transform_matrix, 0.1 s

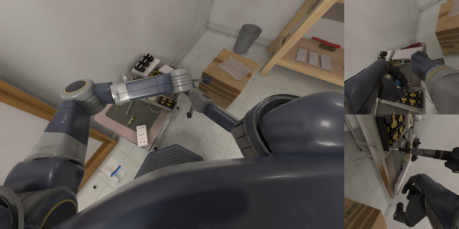R 490 -270 522, 52 -62 -59, 77 64 0, 13, tips 18 27 106, 18 67 108, 7 44 74, -10 40 66, -21 39 59. L 439 -155 606, 5 2 -100, -98 20 -4, 4, tips 13 -37 124, 23 -54 125, 7 -59 125, -10 -43 56, -22 -42 51. Camera 91 -20 1082, 42 -13 -90, -31 -95 0
right matrix: -0.376 0.768 0.519 0.490 0.454 0.641 -0.619 -0.270 -0.808 0.003 -0.589 0.522; gripper: 0.013; thumb: 0.018 0.027 0.106; index: 0.018 0.067 0.108; middle: 0.007 0.044 0.074; ring: -0.010 0.040 0.066; little: -0.021 0.039 0.059
left matrix: -0.197 -0.979 0.050 0.439 -0.980 0.198 0.023 -0.155 -0.032 -0.045 -0.998 0.606; gripper: 0.004; thumb: 0.013 -0.037 0.124; index: 0.023 -0.054 0.125; middle: 0.007 -0.059 0.125; ring: -0.010 -0.043 0.056; little: -0.022 -0.042 0.051

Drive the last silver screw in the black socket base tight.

right matrix: -0.376 0.768 0.519 0.490 0.453 0.641 -0.619 -0.269 -0.808 0.002 -0.589 0.522; ring: -0.010 0.041 0.066
left matrix: 0.218 -0.975 0.037 0.440 -0.975 -0.216 0.053 -0.156 -0.044 -0.048 -0.998 0.606; gripper: 0.000; thumb: 0.017 -0.052 0.119; index: 0.022 -0.050 0.124; middle: 0.006 -0.049 0.120; ring: -0.011 -0.043 0.056; little: -0.021 -0.041 0.051
